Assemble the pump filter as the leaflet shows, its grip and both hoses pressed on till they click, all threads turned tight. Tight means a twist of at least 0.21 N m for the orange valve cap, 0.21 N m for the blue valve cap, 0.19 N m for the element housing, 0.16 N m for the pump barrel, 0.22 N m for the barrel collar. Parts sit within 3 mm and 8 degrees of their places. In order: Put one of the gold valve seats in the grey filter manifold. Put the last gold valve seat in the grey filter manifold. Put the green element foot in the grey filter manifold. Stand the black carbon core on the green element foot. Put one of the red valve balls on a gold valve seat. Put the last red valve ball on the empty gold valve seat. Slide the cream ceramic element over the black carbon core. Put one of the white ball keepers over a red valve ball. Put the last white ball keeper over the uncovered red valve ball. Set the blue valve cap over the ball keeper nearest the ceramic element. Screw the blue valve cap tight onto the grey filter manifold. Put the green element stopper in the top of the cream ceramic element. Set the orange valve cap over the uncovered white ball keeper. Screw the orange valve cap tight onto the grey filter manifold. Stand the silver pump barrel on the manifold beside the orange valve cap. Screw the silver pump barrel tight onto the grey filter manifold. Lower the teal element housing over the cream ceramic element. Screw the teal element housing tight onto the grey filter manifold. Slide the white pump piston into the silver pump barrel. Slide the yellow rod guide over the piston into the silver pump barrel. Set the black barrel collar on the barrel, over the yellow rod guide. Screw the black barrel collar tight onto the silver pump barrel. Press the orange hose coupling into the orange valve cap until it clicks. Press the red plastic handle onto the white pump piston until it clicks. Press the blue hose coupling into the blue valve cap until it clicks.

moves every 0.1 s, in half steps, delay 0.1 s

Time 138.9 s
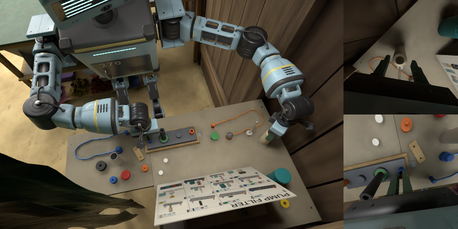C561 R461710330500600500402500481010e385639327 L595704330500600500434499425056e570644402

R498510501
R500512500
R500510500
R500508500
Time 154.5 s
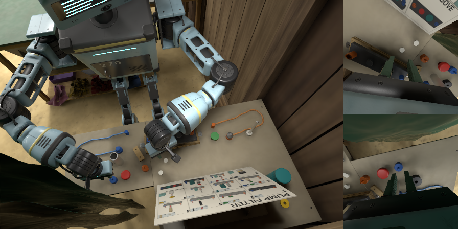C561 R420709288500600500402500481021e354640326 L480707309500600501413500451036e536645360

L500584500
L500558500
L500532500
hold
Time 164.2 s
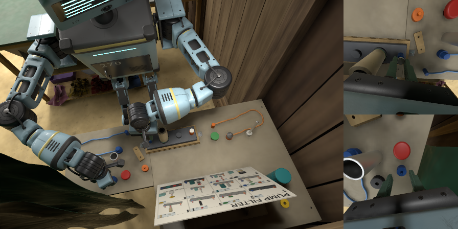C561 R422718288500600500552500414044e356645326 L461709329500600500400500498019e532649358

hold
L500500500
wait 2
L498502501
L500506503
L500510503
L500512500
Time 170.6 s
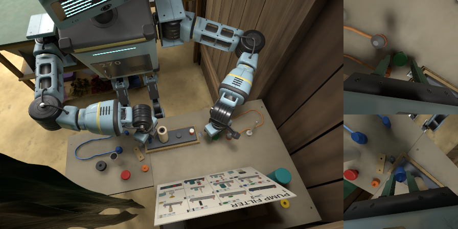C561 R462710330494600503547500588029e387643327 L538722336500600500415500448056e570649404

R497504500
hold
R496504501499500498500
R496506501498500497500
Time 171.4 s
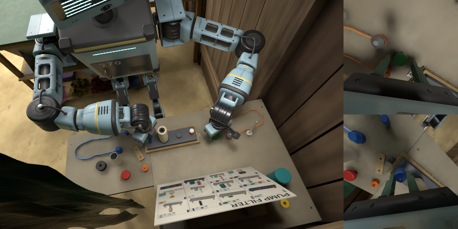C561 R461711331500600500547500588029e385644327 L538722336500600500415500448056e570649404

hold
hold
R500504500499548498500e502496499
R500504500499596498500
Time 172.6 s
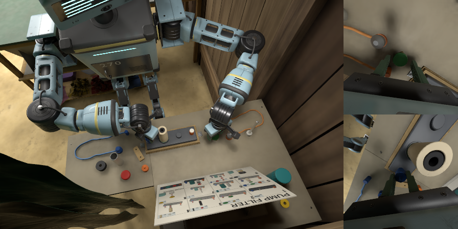C561 R461712330500600500578500438029e384645327 L538722336500600500415500448056e570649404

R500504500499616498500
R500504500499616498500e500504500
R500504500499616498500
R500504500499616498500
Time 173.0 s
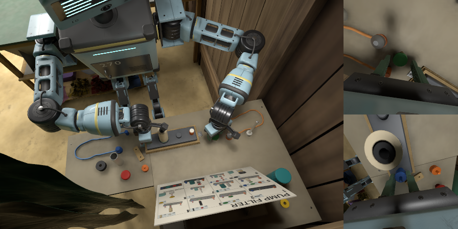C561 R461712330500600500504500400029e384646327 L538722336500600500415500448056e570649404

R500504500499618498500e498506501
R500504500499616498500
R500504500499616498500
R500504500500616500500e500506500
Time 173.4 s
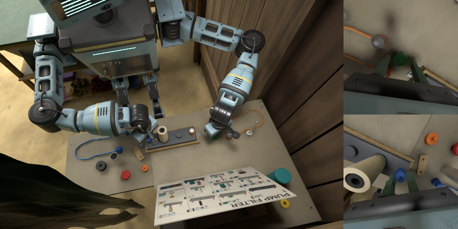C561 R461712331500600500426500432029e384647327 L538722336500600500415500448056e570649404

R500504500500616500500
R500504500500616500500
R500504500499616498500e500510500
R500504500499616498500
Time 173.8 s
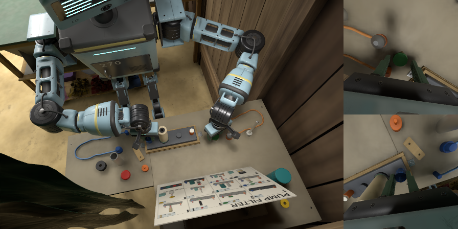C561 R461712331500600501401500512029e384649327 L538722336500600500415500448056e570649404

R500504500500616500500
R500504500499608498510e501508502
R500504500499566498509
R500504500500516500500
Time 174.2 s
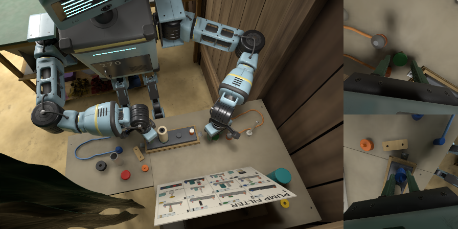C561 R461712331500600500439500579036e384651327 L538722336500600500415500448056e570649404

R500500500500454500500
R500498500500406500500
R500500500500384500500e502488499
R500500500501382502500
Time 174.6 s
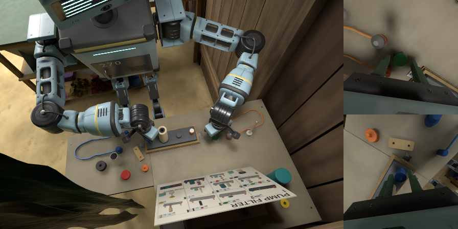C561 R461713331500600500412500548038e384651327 L538722336500600500415500448056e570649404

R500500500501380502500
R500500500500382500500e502490499
R500500500500382500500
R500500500501380502500
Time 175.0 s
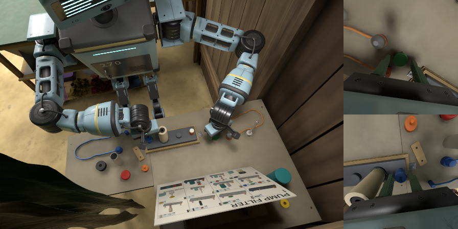C561 R461713331500600500408500462038e384649327 L538722336500600500415500448056e570649404

R500500500501380502500e504492499
R500500500500382500500
R500500500500382500500
R500500500498382501500e503492500
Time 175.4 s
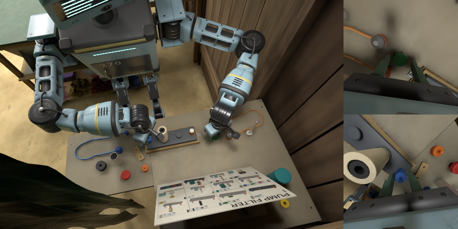C561 R461713331500600500472500404038e384647327 L538722336500600500415500448056e570649404

R500500500498382501500
R500500500501382502500
R500500500501380502500e502494499
R500500500500380500500
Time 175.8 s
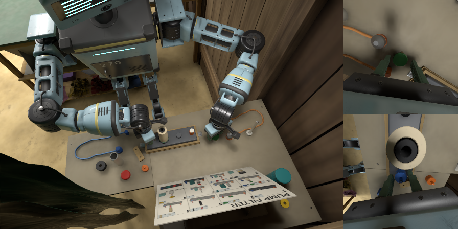C561 R461713331500600500556500417038e384646327 L538722336500600500415500448056e570649404

R500500500500382500500
R500500500500382500500e503492500
R500500500500382503500
R500500500500382503500
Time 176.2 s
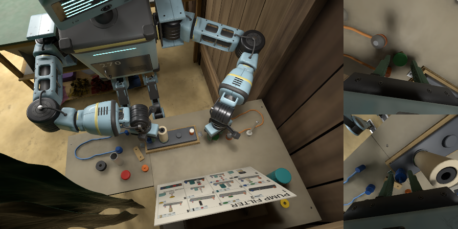C561 R461713330500600500600500492038e384645327 L538722336500600500415500448056e570649404

R500500500501382502500
R500500500502380499500e499494498
R500500500500380500500
R500500500500390500483
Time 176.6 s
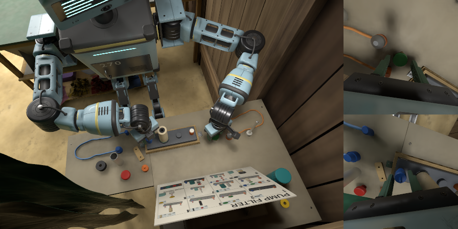C561 R461713331500600500569500572038e385644327 L538722336500600500415500448056e570649404

R500498500500432500500
R499500498
hold
hold
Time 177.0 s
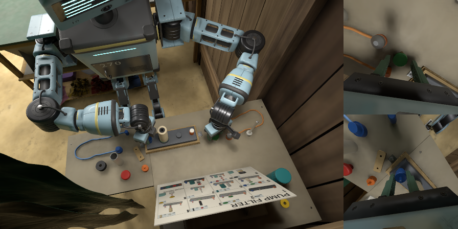C561 R461713331500600500535500594029e384644327 L538722336500600500415500448056e570649404

hold
R500500500500500500490
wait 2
R500500500500550500500e503496500
R500500500500598500500
R500500500500616500500
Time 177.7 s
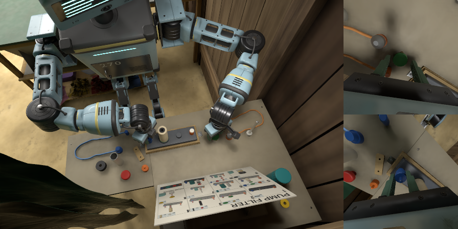C561 R461713331500600500557500582028e385644327 L538722336500600500415500448056e570649404

R500500500499618498500e500502500
R500500500499620498500
R500500500499620498500e500500500
R500500500499618498500
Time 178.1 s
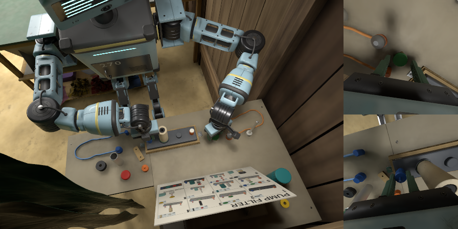C561 R461713331500600500600500509028e385645327 L538722336500600500415500448056e570649404

R500500500499620498500
R500500500499620498500e500500500
R500500500499618498500
R500500500499618498500
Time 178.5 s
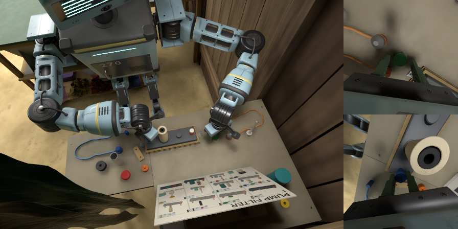C561 R461713331499600500570500428028e385645327 L538722336500600500415500448056e570649404

R499500498499620498500e497506500
R499500498499620498500
R499502498499618498500
R500502500499618498500e498504501
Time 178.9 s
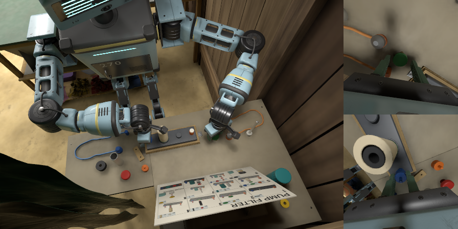C561 R461713331500600501488501401028e384647327 L538722336500600500415500448056e570649404

R500502500497620500500
R500502500497620500500
R500502500497618500500e500506500
R500502500497618500500
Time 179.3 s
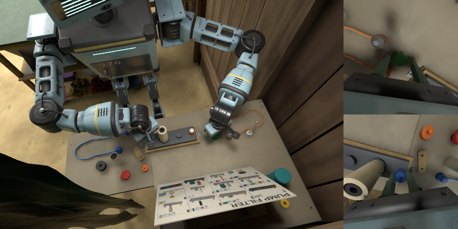C561 R461713331500600501415500447028e384649327 L538722336500600500415500448056e570649404

R500500500500618500500e500504500
R500500500500618500500
R500500500500618500500
R500500500499620498500e498508501
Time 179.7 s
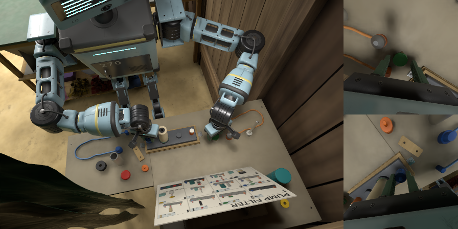C561 R461713330500600500405500531028e384650327 L538722336500600500415500448056e570649404

R500500500499612498510
R500500500500568500509
R500502500500516500500
R501500502500454500500
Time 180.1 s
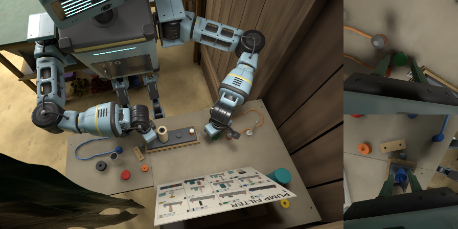C561 R461713330500600500442499581037e384652328 L538722336500600500415500448056e570649404

R500500500500406500500e500488497
R500500500500384500500
R500500500500382500500
R500498500501380502500e502488499
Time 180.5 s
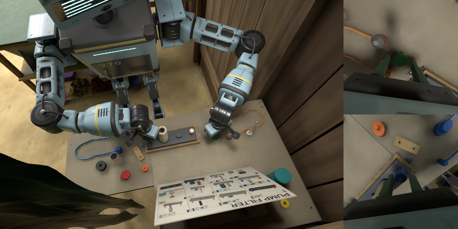C561 R461713331500600500404500527037e384650327 L538722336500600500415500448056e570649404

R500500500501380502500
R500500500500382500500
R500500500500382500500e500492500
R499500498498382501500
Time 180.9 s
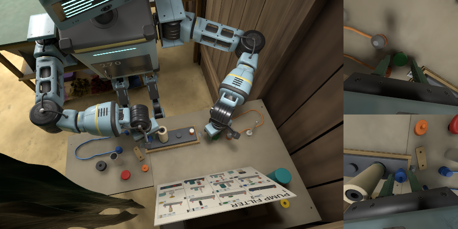C561 R461713331500600500418500442037e384649327 L538722336500600500415500448056e570649404

R502500499500382503500
R501502502501382502500e504492499
R500500500501380502500
R500498500500380500500
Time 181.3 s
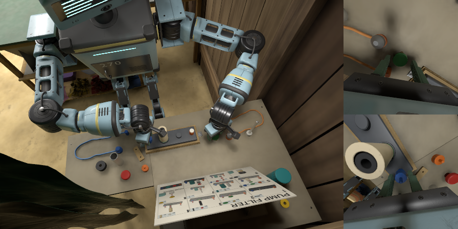C561 R461713331500600500493500400037e384647327 L538722336500600500415500448056e570649404

R500498500500382500500e500492500
R500500500500382500500
R500500500498382501500
R500502500500382503500e503494500
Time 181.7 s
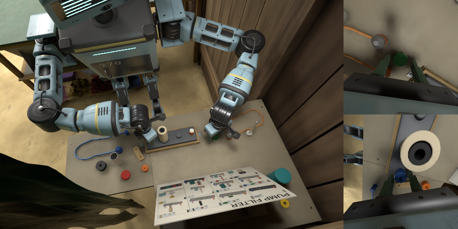C561 R461713330500600500573500432037e384646327 L538722336500600500415500448056e570649404

R500500500501380502500
R500500500501382502500
R500500500500382500500e502494499
R500500500500382500500
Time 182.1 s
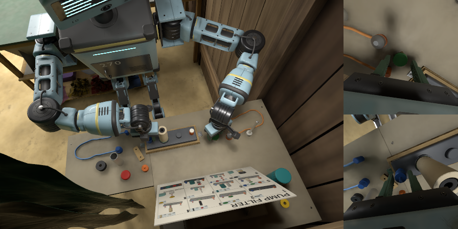C561 R461713330500600500599500513037e385645327 L538722336500600500415500448056e570649404

R500500500501380502500
R500500500501380502500e500494500
R500500500500390500483
R500498500500432500500
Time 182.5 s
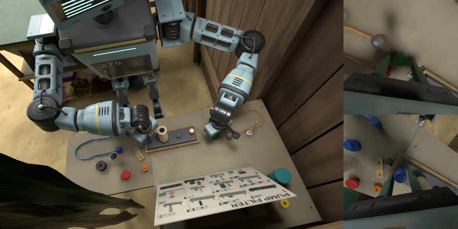C561 R461713330500600500552500585037e385644327 L538722336500600500415500448056e570649404

hold
R500500500
hold
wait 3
R500500500500550500500
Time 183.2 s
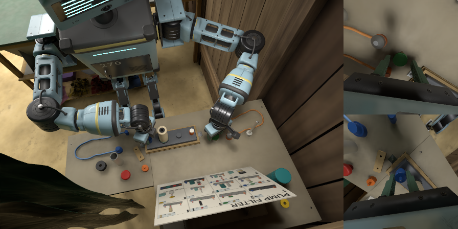C561 R461713330500600500535500594029e385644327 L538722336500600500415500448056e570649404

R500500500499598498500e500500500
R500500500499616498500
R500500500499618498500
R500500500499620498500e500502500
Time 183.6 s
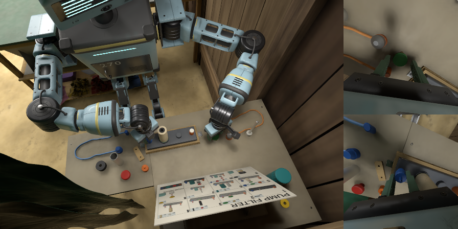C561 R461713330500600500580500560029e385644327 L538722336500600500415500448056e570649404

R500500500499620498500
R500500500499618498500e500500500
R500500500499618498500
R500500500499618498500
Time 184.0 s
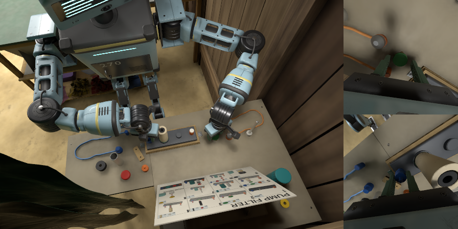C561 R461713330500600500597500476029e385645327 L538722336500600500415500448056e570649404

R502500499499620498500e498504501
R502500499499620498500
R500500500499620498500e497502500
R500500500499618498500
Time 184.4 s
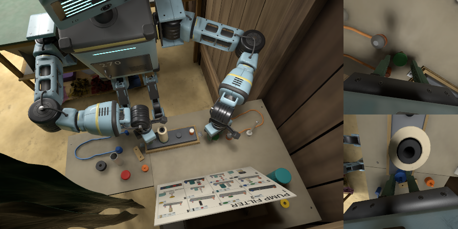C561 R461713331499600501542501409029e385646327 L538722336500600500415500448056e570649404

R500500500497618500500
R500500500497618500500e500504500
R502502499497620500500
R502502499497620500500e500502500
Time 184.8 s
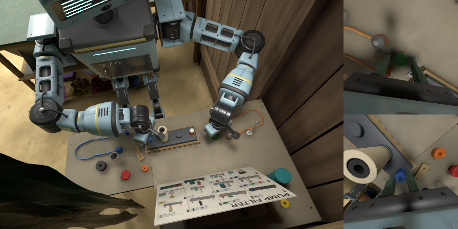C561 R461713331500600501457501410029e384648327 L538722336500600500415500448056e570649404

R500500500497618500500
R500500500499618498500
R500500500500620500500e498506501
R500500500500620500500
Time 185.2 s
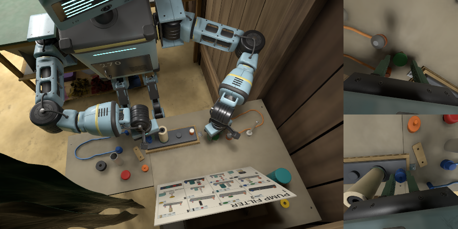C561 R461713331500600500403500477029e384649327 L538722336500600500415500448056e570649404

R500500500499618498500
R500500500499618498500e498508501
R500500500499610498510
R499500498499568498509
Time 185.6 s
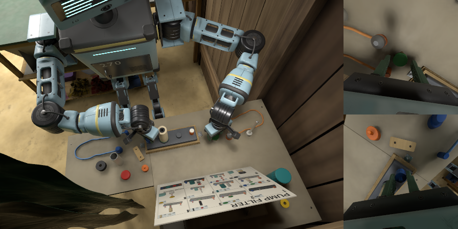C561 R461713331500600500421499561029e384651327 L538722336500600500415500448056e570649404

R499500498500516500500
R500500500500458500500
R501500502500412500500e502488499
R500500500500392500500
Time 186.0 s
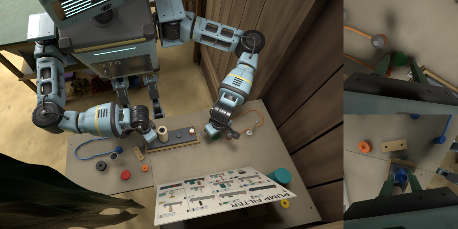C561 R461713330500600500432500573038e384652328 L538722336500600500415500448056e570649404

R500500500500390500500
R500502500500390500500e503488498
R500500500501390502500
R500498500500390503500
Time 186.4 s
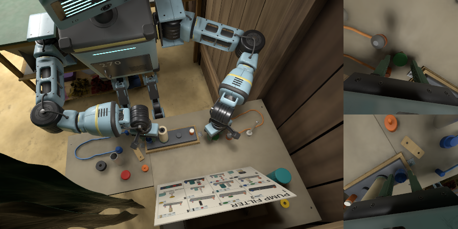C561 R461714330500600500400500501038e384649327 L538722336500600500415500448056e570649404

R500498500500390500500
R500500500500390500500e500492500
R500502500501390502500
R502500499501390502500
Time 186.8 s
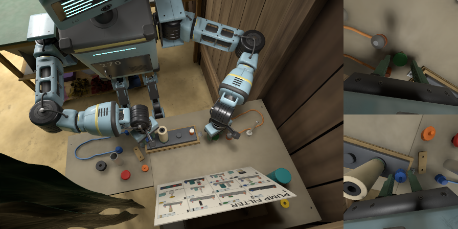C561 R461714331500600500431500427038e384648327 L538722336500600500415500448056e570649404

R500502500501390502500e502494499
R500500500500390500500
R498500501500390500500
R500498500500390500500e500492500
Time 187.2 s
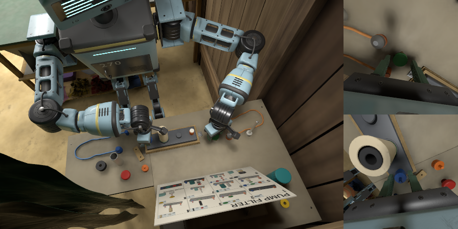C561 R461714330500600500507500400038e384647327 L538722336500600500415500448056e570649404

R500500500498390501500
R502500499498390501500
R500500500501390502500e500494500
R500498500501390502500
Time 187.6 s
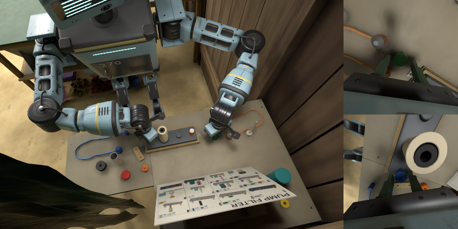C561 R461714330500600500578500437038e385646327 L538722336500600500415500448056e570649404

R500500500500390500500
R501502502500390500500e502496499
R500500500500390500500
R500500500501390502500
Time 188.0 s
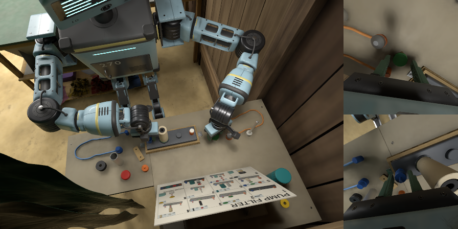C561 R461714330500600500599500514038e385645327 L538722336500600500415500448056e570649404

R500498500501398502483e503494500
R500500500500436500500
hold
hold
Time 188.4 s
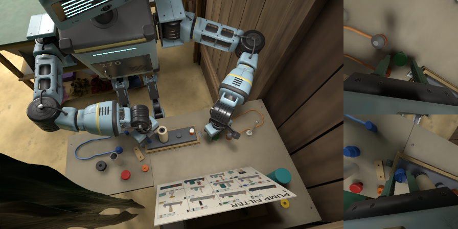C561 R461714331500600500568500573029e385644327 L538722336500600500415500448056e570649404

hold
hold
R500500500500502500490
hold
R500500500500500500500
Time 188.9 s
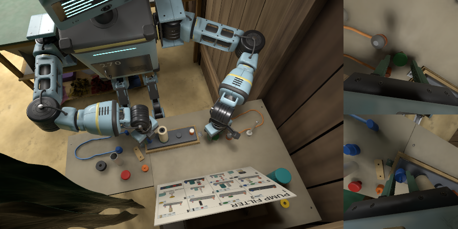C561 R461714331500600500567500574029e385644327 L538722336500600500415500448056e570649404

hold
R500500500500524500500
R500500500500568500500
R500500500499598498500e500502500
